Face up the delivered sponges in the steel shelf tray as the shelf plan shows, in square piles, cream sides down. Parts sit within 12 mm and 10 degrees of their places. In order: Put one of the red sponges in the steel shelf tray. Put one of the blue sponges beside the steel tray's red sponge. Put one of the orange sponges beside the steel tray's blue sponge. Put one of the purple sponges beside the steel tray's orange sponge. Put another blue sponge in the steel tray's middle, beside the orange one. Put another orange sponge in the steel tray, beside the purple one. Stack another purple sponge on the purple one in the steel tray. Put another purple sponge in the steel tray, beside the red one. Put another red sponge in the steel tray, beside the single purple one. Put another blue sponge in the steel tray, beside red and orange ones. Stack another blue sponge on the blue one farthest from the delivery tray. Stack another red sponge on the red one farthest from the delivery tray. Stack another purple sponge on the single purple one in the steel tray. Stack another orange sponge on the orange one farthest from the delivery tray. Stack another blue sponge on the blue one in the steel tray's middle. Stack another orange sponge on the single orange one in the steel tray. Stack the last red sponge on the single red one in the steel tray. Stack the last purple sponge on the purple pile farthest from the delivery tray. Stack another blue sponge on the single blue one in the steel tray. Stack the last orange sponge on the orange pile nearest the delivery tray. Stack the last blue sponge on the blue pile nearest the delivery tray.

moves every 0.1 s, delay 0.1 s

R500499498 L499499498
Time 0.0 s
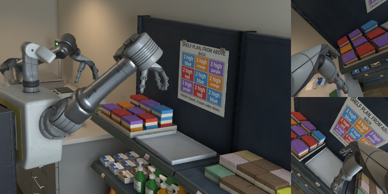C515 R509613719500600500577500564103t509490633i525612635m507613635r489613631e499556612 L424626817500600500423500436104t509510633i525388635m506387635r489387631e325614811

R500497498 L499497498
R500492498e501493502 L500491499e503494501
R499485498e501485502 L500484499e503486501
R499477498e501479502 L499477498e503480501
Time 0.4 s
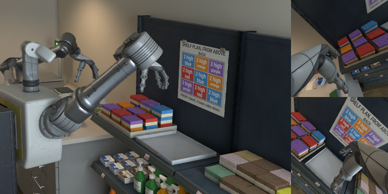C515 R509610719500600500577500564103t509490633i525612635m507613635r489613631e499555612 L425624817500600500423500436104t509510633i525388635m506387635r489387631e325613811

R499472498e500477502 L499472497e504478502
R500472498e500477502 L499472498e504478502
R500474499e500477502 L500474499e504478501
R500479499e501479502 L500479499e502480501
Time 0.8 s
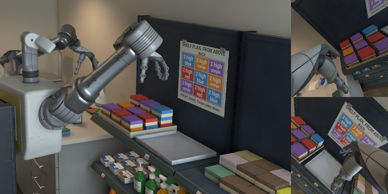C515 R509600719500600500577500564103t509490633i525612635m507613635r489613631e498546612 L424613817500600500423500436104t509510633i525388635m506387635r489387631e325604811

R499479499e501479502 L500477498e503480501
R499479498e501479502 L499478498e502480501
R499477498e501478501 L499477498e502480501
R500478497e501478502 L499478498e502480501
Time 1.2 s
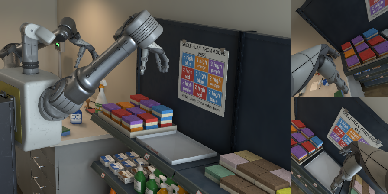C515 R509591719500600500577500564103t509490633i525612635m507613635r489613631e498537612 L424604817500600500423500436104t509510633i525388635m506387635r489387631e325595811

R500478498e501478502 L500477498e503479501
R500479498e501479502 L500479498e502480501
R500483498e502480502 L500483498e501482501
R500491498e502487502 L499490498e500489501
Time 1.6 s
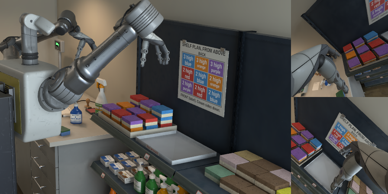C515 R509582719500600500577500564103t509490633i525612635m507613635r489613631e498528612 L424596817500600500423500436104t509510633i525388635m506387635r489387631e325586811

Le501497501
L499499499
R499498499
hold
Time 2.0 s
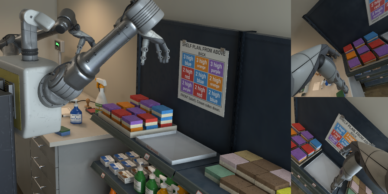C515 R509581719500600500577500564103t509490633i525612635m507613635r489613631e499524612 L424595817500600500423500436104t509510633i525388635m506387635r489387631e325583811

hold
Lt500502500i500498499m500499500
Lt499509497i500488495m500493497r500497499
Lt498519490i500479487m500484490r500492495
Lt497524485i500475480m500476483r500482488
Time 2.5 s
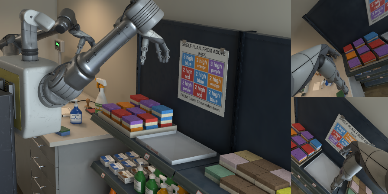C515 R509581719500600500577500564103t509490633i525612635m507613635r489613631e499524613 L424595817500600500423500436104t509511633i525387634m507387635r489387631e325583811

Lt498520486i500481482m500478482r500475481
Lt499512490m500488488r500482485
Lm500493492r500491492
Lr500495494
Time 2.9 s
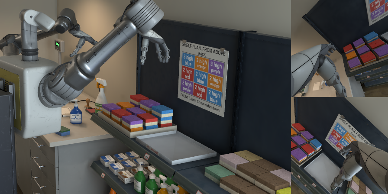C515 R509581719500600500577500564103t509490633i525612635m507613635r489613631e499524613 L424595817500600500423500436104t506537617i525359613m507361616r489362614e325583811

Li500501501m500499500r500498499
R500499495 L498501499500502500500t500497502i500505504m500505505r500504504
R501499492 L496503501500505500500t501493505i500508508m500508509r500509509
R502499487 L493507503500510500500t501492508i500510509m500511509r500512510
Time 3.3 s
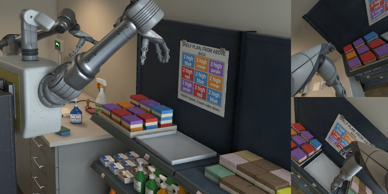C515 R509581719500600500577500564103t509490633i525612635m507613635r489613631e499524612 L424595817500600500423500436104t506539615i525358613m507358613r488358610e324583811

R502499482 L489511505500515500500t501489509i500511509m500511509r500512509
R503499479 L487513507500517500500t501489507i500511509m500511509r500511508
R503499479 L486513508500518500500t501489505i500511508m500511508r500511508
R504500479 L486513508500519499500t501491504i500512508m500511508r500511507
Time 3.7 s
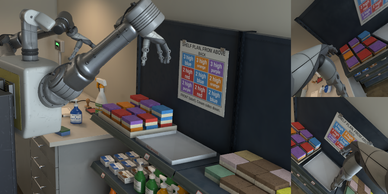C515 R510581713500600500577500564103t509490633i525612635m507613635r489613631e499527606 L421599820499600500412499452104t507527625i525372625m507372626r489374623e316583808

R505500479 L487514509500518499500i500507504m500506503r500505503
R505500478 L487514509500518500500i500506504m500505503r500504502e488500493
R504499478 L487514509501518500500t500497501i500504502m500504502e491503495
R504499478 L486514508501519500500t500496502i500502501m500501500
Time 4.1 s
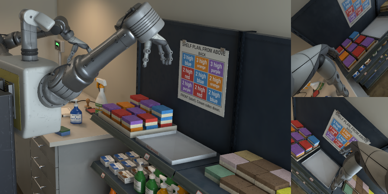C515 R512581705500600500577500564103t509490633i525612635m507613635r489613631e499531598 L415605824500600500403500477104t508518629i525382632m507382633r489383629e308582803

R503499478 L486514508500519500500t500491502i500508502m500505501
R503499479 L486514508500518500500t500499500i500501500m500501500
R504499479 L486514508500518500500t500497501i500501500m500499500
R504500479 L486514508500518501500t500501501i500497499m500498500
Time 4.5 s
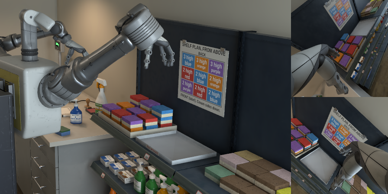C515 R513581696500600500577500564103t509490633i525612635m507613635r489613631e498536589 L410611828501600500400501504104t509511631i525389635m507387634r489385630e306587803

R504500478 L487514508500519501500
R504500478 L487514508500519501500
R504499479 L487514508500519501500i500499500
R504499479 L486514508501518501500
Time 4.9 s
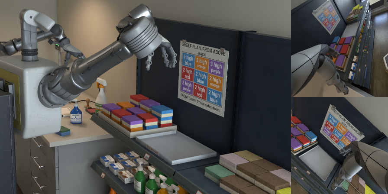C515 R515581688500600500577500564103t509490633i525612635m507613635r489613631e497541582 L405618832501600500405501530104t509512632i525386634m507385634r489385630e308594804

R504499478 L487514508501518500500
R503499479 L487513508500517501500
R502500482 L489511506500515501500
R502500487 L492508505500511501500
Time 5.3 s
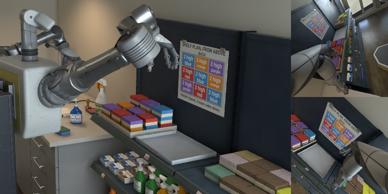C515 R516581680500600500577500564103t509490633i525612635m507613635r489613631e495547575 L400624836501600500416501554104t509512632i525385634m507385634r489385630e312600806

R501499491 L495505503500507501500
R501499494 L497502501500504501500
L498500499
hold
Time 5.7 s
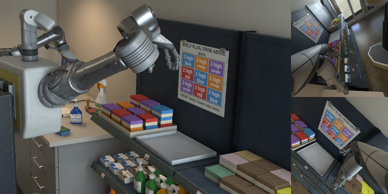C515 R517581677500600500577500564103t509490633i525612635m507613635r489613631e494550572 L398627838500600500423500564104t509512632i525385634m507385634r489385630e315603808

hold
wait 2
R499499498
R499499497 L499498497
hold
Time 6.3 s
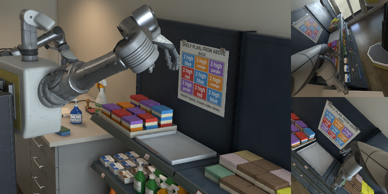C515 R517581676500600500577500564103t509490633i525612635m507613635r489613631e494550572 L397627838500600500423500564104t509512632i525385634m507385634r489385630e315602808

hold
R499499498
hold
B500500499
B503503490
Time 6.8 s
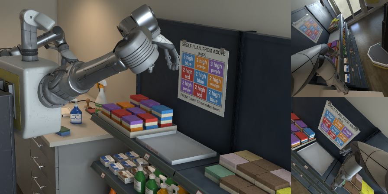C515 R517581676500600500577500564103t509490633i525612635m507613635r489613631e494550571 L397626838500600500423500564104t509512632i525385634m507385634r489385630e314602808

B508508474
B513513457
B517516444
B521518434
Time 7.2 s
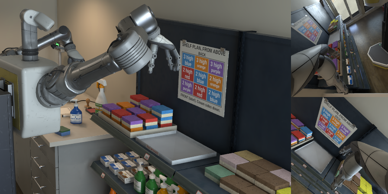C515 R518581670500600500581500559103t509490633i525612635m507613635r489613631e488550568 L409626840500600500427500569104t509512632i525385634m507385634r489385630e325602816

B523519429
B522519429
B520518434
B516516445
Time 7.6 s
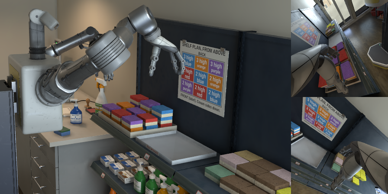C515 R520581656500600500591500542103t509490633i525612635m507613635r489613631e471550560 L446627843500600500442500581104t509512632i525385634m507385634r489385630e358602834

B512512459
B507507477
hold
hold
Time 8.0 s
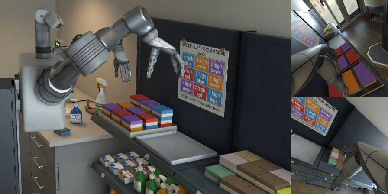C515 R519581645500600500595500530103t509490633i525612635m507613635r489613631e458550556 L468626840499600500453500588104t509512632i525385634m507385634r489385630e379602843

hold
L504501501
L511506506501500500500
L521515512502500499500
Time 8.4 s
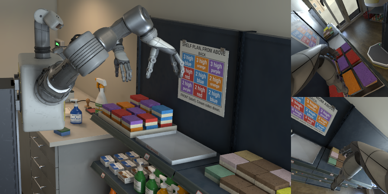C515 R518581644500600500595500530103t509490633i525612635m507613635r489613631e458550556 L468626840500600500452500588104t509512632i525385634m507385634r489385630e381603843

L529524517502499499500
L533531520502499498500
L535533520503499498500
L532530518504499498500
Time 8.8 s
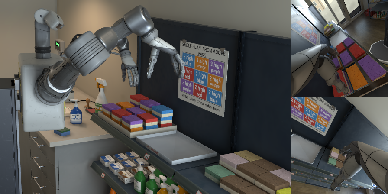C515 R519581645500600500595500530103t509490633i525612635m507613635r489613631e458550557 L479636847501600501452499588104t509512632i525385634m507385634r489385630e392609842

L527525515
L518518510503500499500
L511511506
L504505503
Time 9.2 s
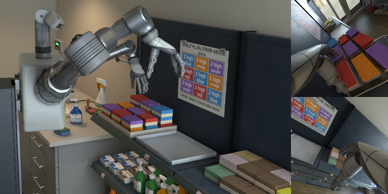C515 R519581645500600500595500530103t509490633i525612635m507613635r489613631e458550556 L491647853502600504451497587104t509512632i525385634m507385634r489385630e405615840

hold
L498499499
hold
L499500499
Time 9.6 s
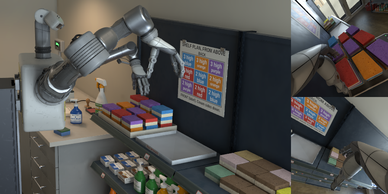C515 R518581645500600500595500530103t509490633i525612635m507613635r489613631e458550556 L492648854502600505451496587104t509512632i525385634m507385634r489385630e406615839

L499508500500500499500
L499517500t500499501i500502501m500502501r500501501
L498521500t500498500i500501500m500501500r500503501
L498520500t500493501i500504501m500502500r500506501
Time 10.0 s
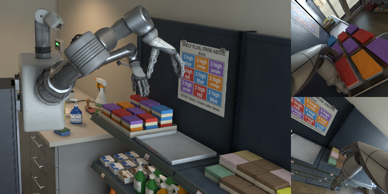C515 R519581645500600500595500530103t509490633i525612635m507613635r489613631e458550556 L493652855503600505451497587104t509512632i525386634m507385634r489385630e405617839

L499514499t500497501i500502501m500503501r500502500
L499508498t500503499i500502501m500504501r500504500
L499503498t498517493i500498499
L499502499t498517492m500501500r500503500
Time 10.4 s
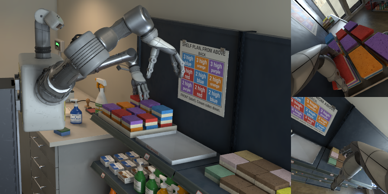C515 R518581645500600500595500530103t509490633i525612635m507613635r489613631e458550556 L492658855503600505451497587104t509510633i525387635m507389635r489389631e405620838

Lt500491503i500501500m500501500
L499498499t501481507i500504502m500502500
L499491499t501481507
L499483498t500499500i500498499
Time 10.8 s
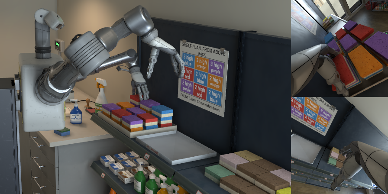C515 R519581645500600500595500530103t509490633i525612635m507613635r489613631e458550556 L492659855503600505451497587104t509511632i525388635m506391635r489392631e405620838

L499470496t500499500i499502500r500502500
L500461492t500494501i499504501m500502500
L505464479t500491502i500502500r500502500
L510476464t501487503i500502500m500504500r500502501e502495500
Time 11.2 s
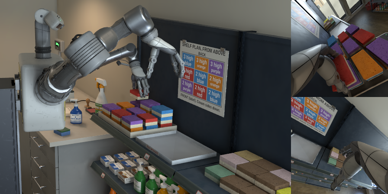C515 R518581645500600500595500530103t509490633i525612635m507613635r489613631e458550556 L493648854503600506451497587104t509512632i525390635m506392635r489393631e405616839

L514488451500500500500t500489503i500502501e503502499
L515497445t500490503
L516502442t500492502i500503501
L516502443t499493501m500503500
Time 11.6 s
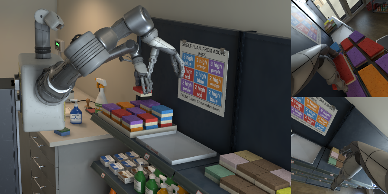C515 R518581645500600500595500530103t509490633i525612635m507613635r489613631e458550556 L498642836503600507451496587099t509507634i525390636m506394635r489394632e406616839

L516502442t499494501i500504501
L516502442t499495501r500499500
L516502442t499495501i500504501m500503500r500499500
L516501443t499494501
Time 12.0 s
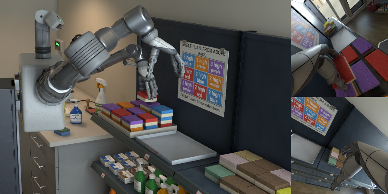C515 R519581645500600500595500530103t509490633i525612635m507613635r489613631e458550556 L503643816503600507451496587096t509506634i525391636m507395635r489395632e412621837

L516501443t499494501
L516502443t498495501m500503501
L516502443t498495501
L516502443t498495500
